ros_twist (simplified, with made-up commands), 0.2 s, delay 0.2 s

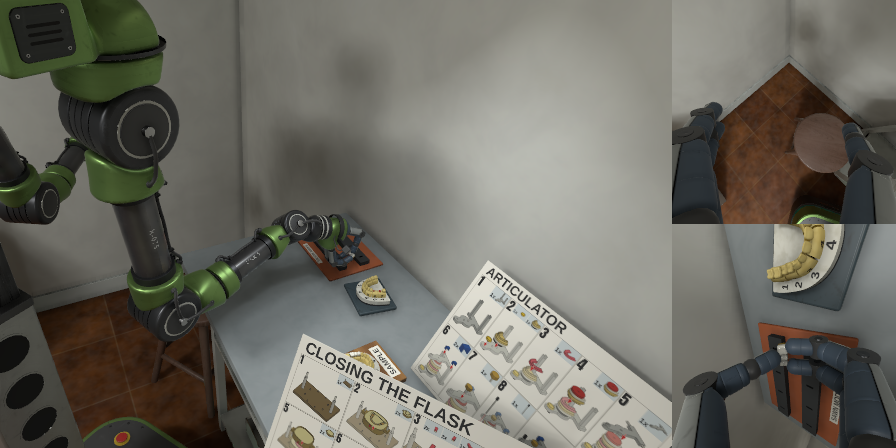R 605 -374 77, 50 -30 -81, -71 40 -58, 4, tips 0 -12 129, 12 10 130, -12 10 130. L 610 416 53, 57 20 -80, 21 -97 -9, 126, tips 0 75 145, 12 -74 147, -12 -74 147. Base. Camera -331 -768 849, 75 36 -56, 48 -87 9

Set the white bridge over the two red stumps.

right_twist: {linear: {x: -0.036, y: -0.061, z: 0.007}, angular: {x: -0.33, y: -0.19, z: 0.56}}
right_gripper: {position: 0.000}
right_thumb: {thumb_x: 0.000, thumb_y: 0.000, thumb_z: 0.000}
right_index: {index_x: 0.000, index_y: 0.000, index_z: 0.000}
right_middle: {middle_x: 0.000, middle_y: 0.000, middle_z: 0.000}
left_twist: {linear: {x: 0.000, y: 0.000, z: 0.000}, angular: {x: 0.00, y: 0.00, z: 0.00}}
left_gripper: {position: 0.126}
left_thumb: {thumb_x: 0.000, thumb_y: 0.000, thumb_z: 0.000}
left_index: {index_x: 0.000, index_y: 0.000, index_z: 0.000}
left_middle: {middle_x: 0.000, middle_y: 0.000, middle_z: 0.000}
cmd_vel: {linear: {x: 0.000, y: 0.000}, angular: {z: 0.00}}
